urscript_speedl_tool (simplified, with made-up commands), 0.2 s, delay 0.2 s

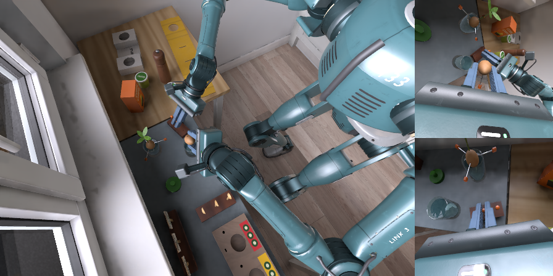R -119 667 334, -45 77 -44, -70 0 72, 7. L -53 565 230, -48 65 59, 4 -66 75, 27. Base. Camera 717, -2 92 38, 100 2 0

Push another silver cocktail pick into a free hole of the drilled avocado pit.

right: speedl(in_tool([0.069, -0.004, -0.075, 0.07, 0.02, 0.05]), a=5)
right: rq_move(255)
left: speedl(in_tool([0.000, 0.000, 0.000, 0.00, 0.00, 0.00]), a=5)
left: rq_move(254)
set_base([0.000, 0.000, 0.00])
